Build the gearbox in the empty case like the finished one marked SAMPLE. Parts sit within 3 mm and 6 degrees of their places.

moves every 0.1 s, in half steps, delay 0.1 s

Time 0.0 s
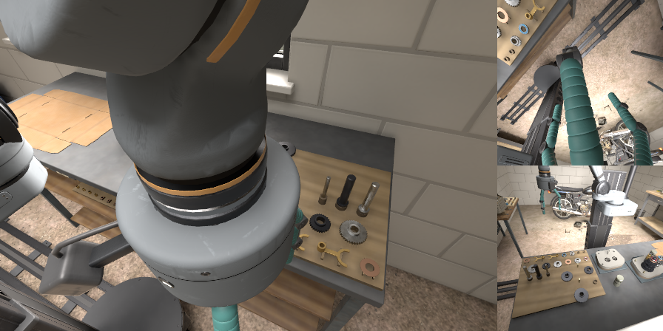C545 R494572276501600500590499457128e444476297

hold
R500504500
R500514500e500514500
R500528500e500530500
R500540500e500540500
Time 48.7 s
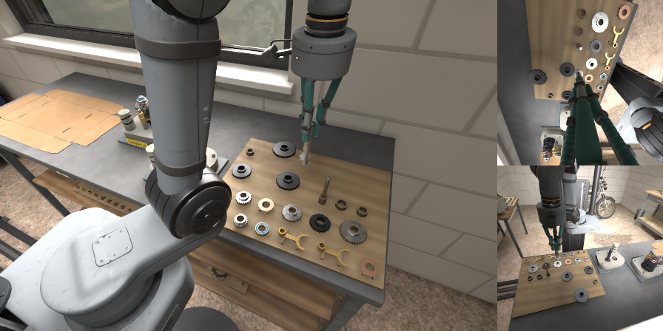C545 R527579360501600500546500411015e485502321

R397488546
R397490546
R398490544
R398488544500500500500
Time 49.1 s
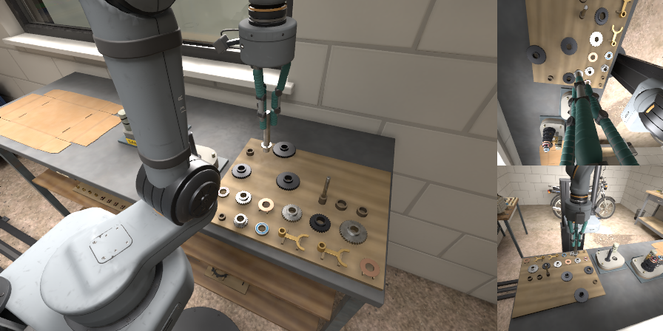C545 R504577370500600500546500411015e472501322

R398488544
R397488546
R399488545
R399490545
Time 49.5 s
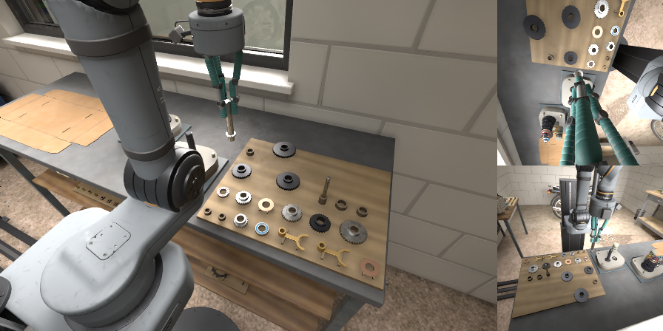C545 R482575380501600500546499411015e463501324

R398490544
R398492544
R397496546
R400500543
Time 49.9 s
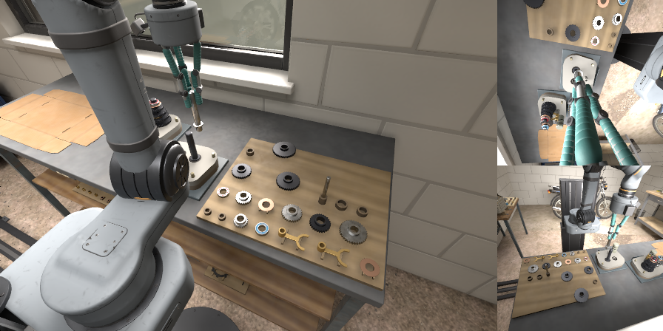C545 R459573389500600500546500411015e455501330

R408504541
R432526529
R459552518
R483578506
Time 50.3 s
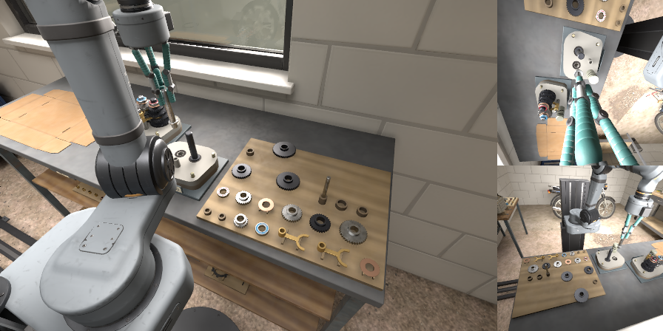C545 R441577397500600500546499411015e447501338

R497592501
R503580499
R504558498
R504532498
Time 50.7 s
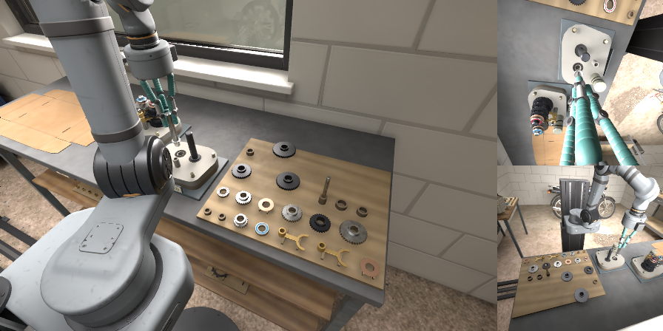C545 R440595398500600500546500411015e445502342

R502518497
R501508498
R500504500
hold
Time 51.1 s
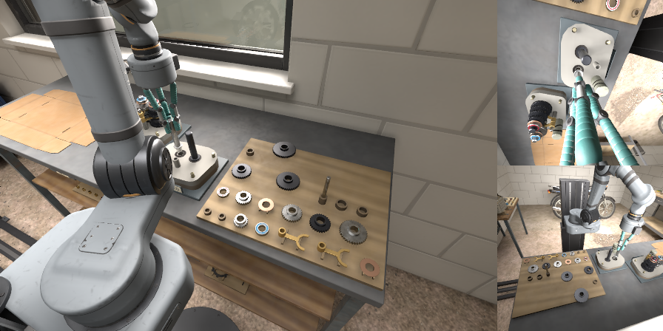C545 R440598397500600500546500411015e445502343

hold
hold
R501508498
R501518498
R501520498
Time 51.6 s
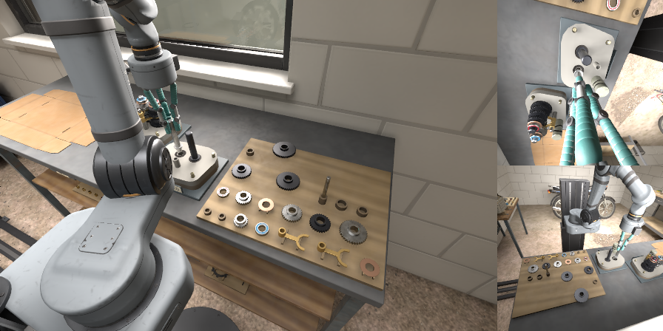C545 R440599397500600500546500411015e445502344

R500514500
hold
hold
hold
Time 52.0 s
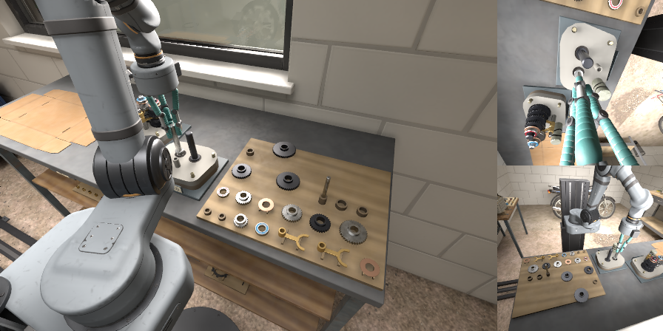C545 R440603397500600500546500411015e445503345

R500508500
R500514500
R500516500
R500512500
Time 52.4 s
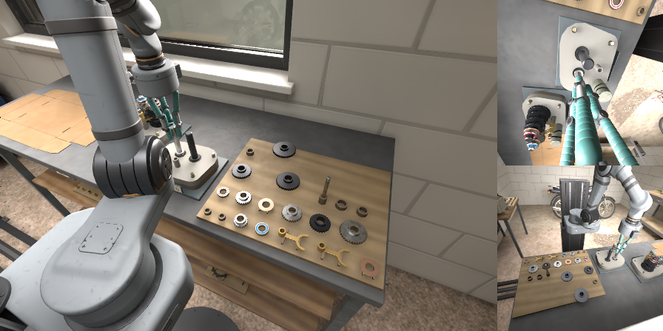C545 R440605397500600500546500411015e445503346

hold
hold
R500504500500500500510
R500504500500500500509
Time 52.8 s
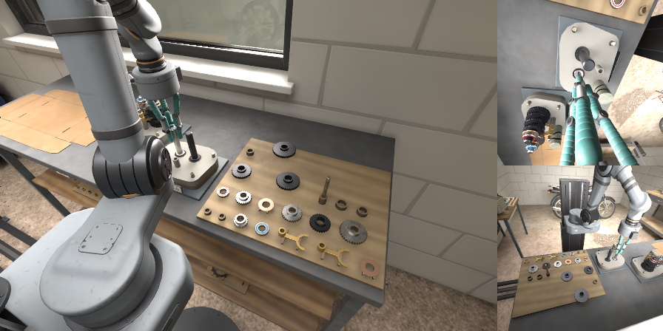C545 R440606397500600500546500411015e445503346

hold
hold
hold
hold
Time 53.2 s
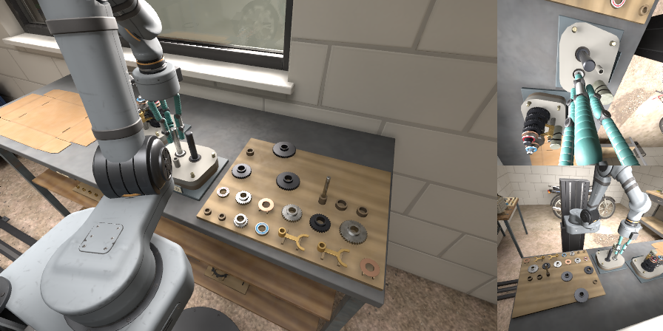C545 R440606397500600500546500411025e445503347

R500474500
R502448501500500500523
R509432496
R522436490
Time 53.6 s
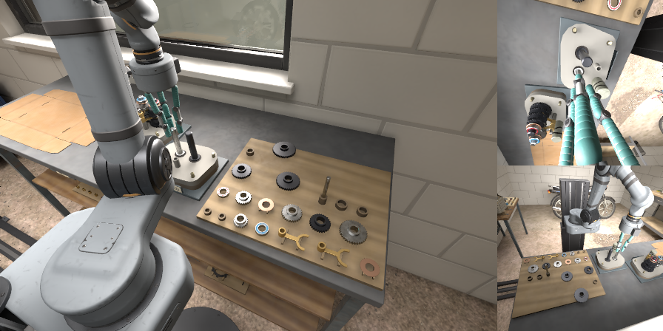C545 R441599397500600500546500411027e445502344

R550460478
R578486467
R593500460
R600504457
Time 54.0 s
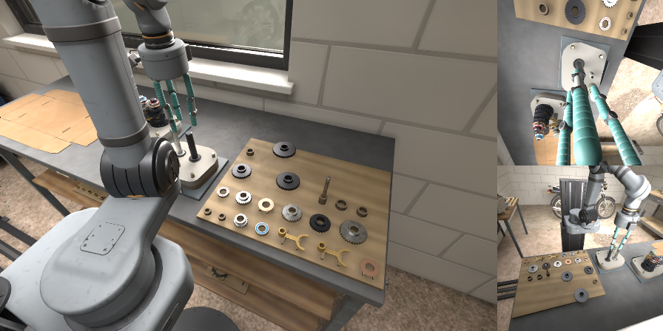C545 R453592392500600501546501411048e450501336

R601506455
R601508455
R601508455
R601506455
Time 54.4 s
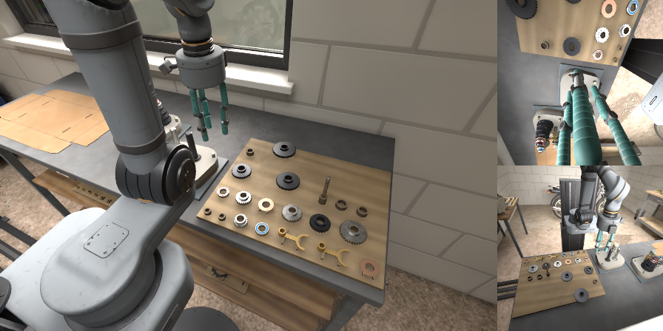C545 R475593382500600501546501411048e459501329

R601506455
R600506457
R600506457
R600508457
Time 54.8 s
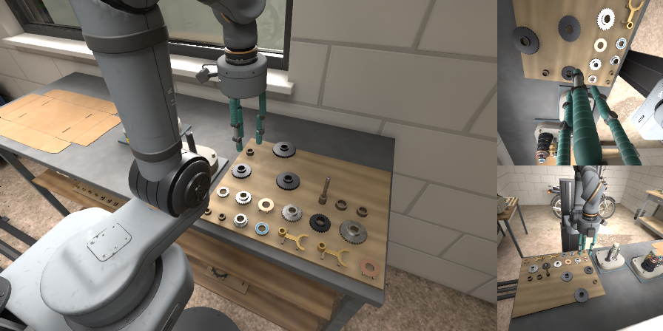C545 R495594374500600500546500411048e468501326

R600508457
R601506455
R600506457500500500500
R600506457
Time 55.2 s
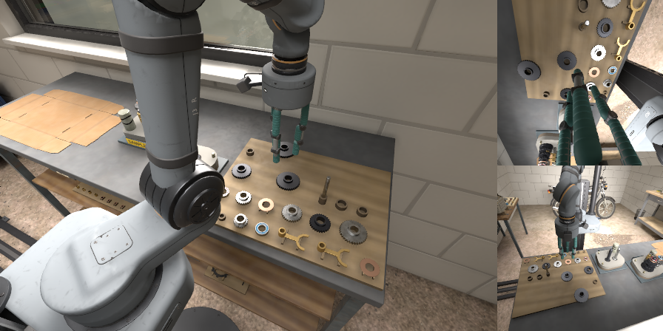C545 R519596363500600500546500411048e479502324

R600508457
R593508460
R571512470
R546514481
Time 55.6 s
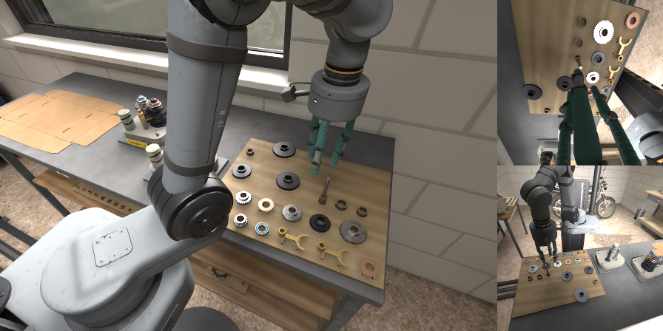C545 R540598354499600500546500411048e493505324

R521514492
R506512497
R500510500
hold
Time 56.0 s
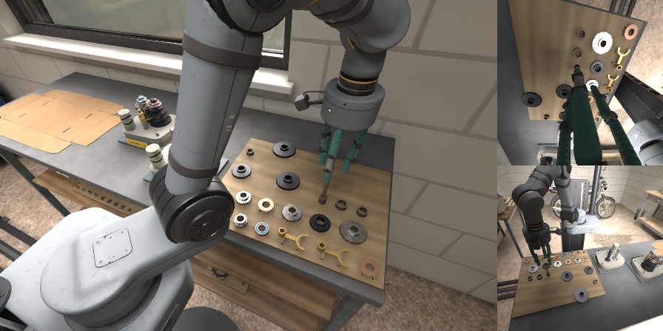C545 R545601352500600500546500411048e498506324

R500502500
hold
hold
R499516502500500500474
R496532502
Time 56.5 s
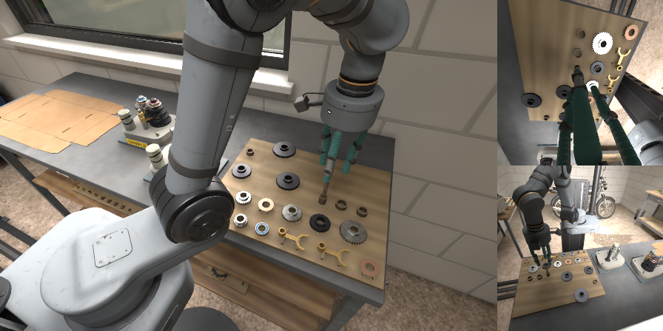C545 R545601353500600500546500411048e498506324

R496540502
R499540502
R500536500
R501530498
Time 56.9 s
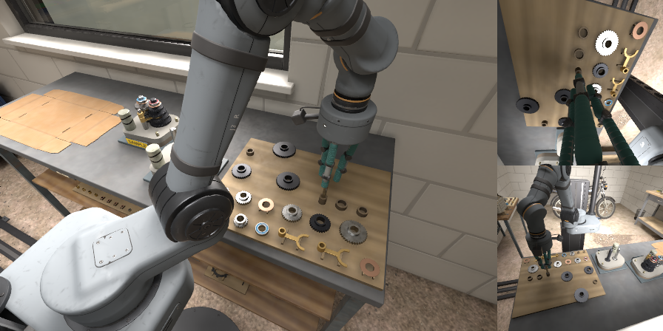C545 R544610353500600500546500411023e501507326

R498520499
R500512500
hold
hold
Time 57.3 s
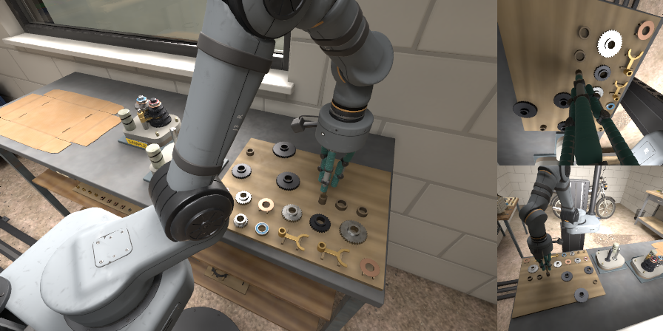C545 R544614353500600500546500411022e503508327

R500500500500500500478
hold
hold
hold
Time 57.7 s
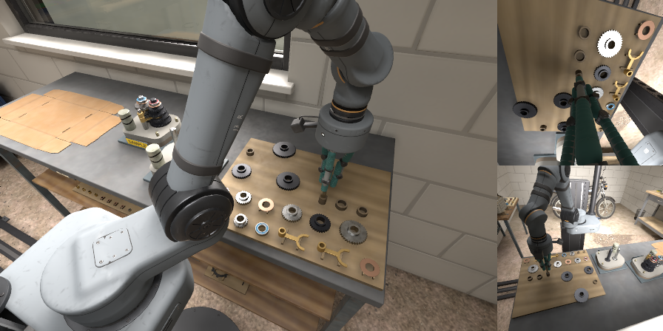C545 R544614353500600500546500411016e503509327

hold
hold
hold
hold
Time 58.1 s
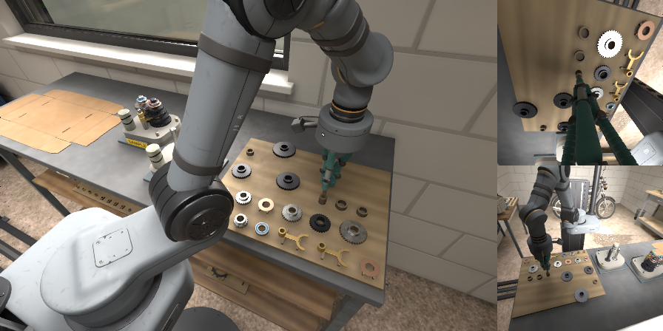C545 R544614353500600500546500411008e503509327

hold
hold
hold
R500474500
R497450501
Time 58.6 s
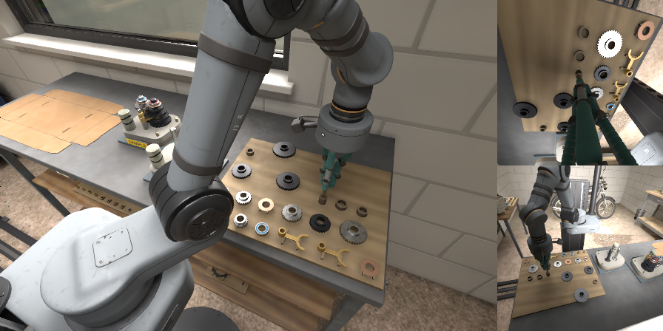C545 R544614353500600500546500411008e503509327

R486438504
R469442510
R443458518
R418478526e442482492
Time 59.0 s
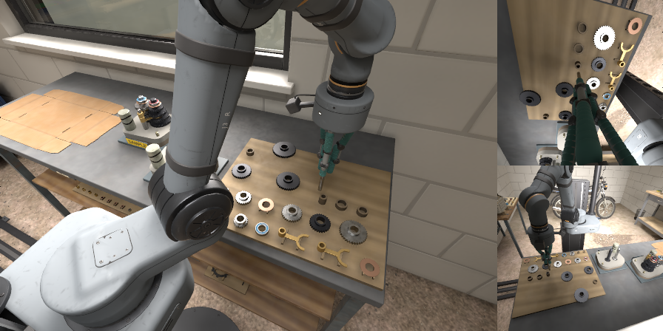C545 R540601354501600500546500411008e496505324

R404488529
R401490530
R400492532
R400492532
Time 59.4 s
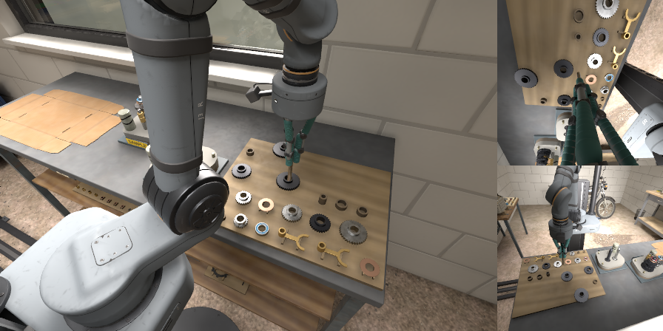C545 R519598360501600500546500411008e482502322

R399490529
R399490529
R401492530
R400492532
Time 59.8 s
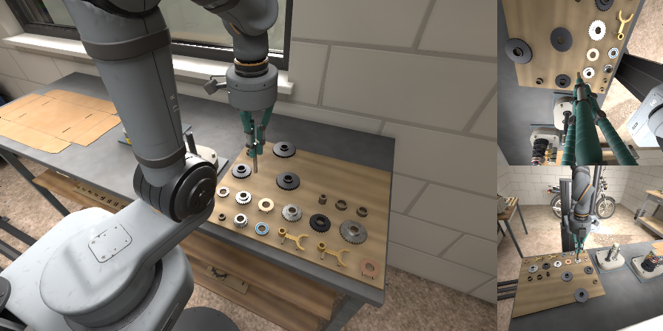C545 R497596367501600500546500411008e469501321

R400490532500500500500
R398490531
R398490531
R401490530
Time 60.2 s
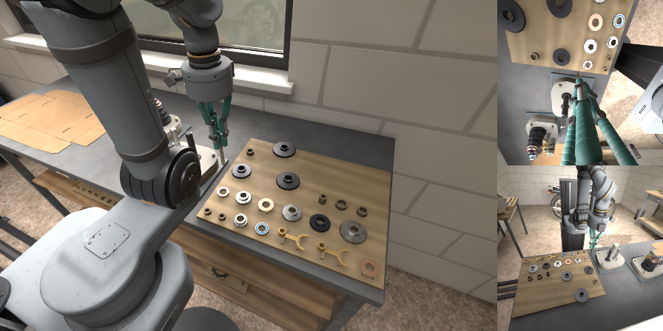C545 R475594373501600500546500411008e459501320

R401490530
R401490530
R406492530
R415494527
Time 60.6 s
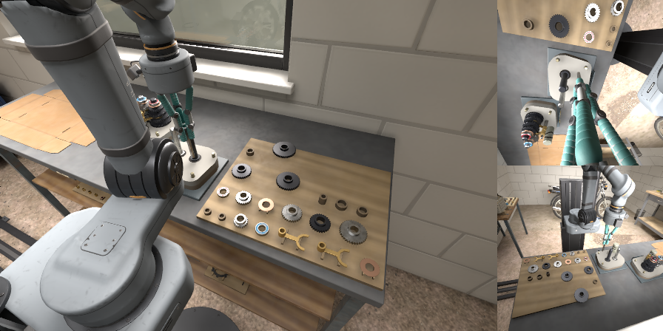C545 R453592380501600500546500411008e451501323

R440502518
R465510512
R485514505
R496512502
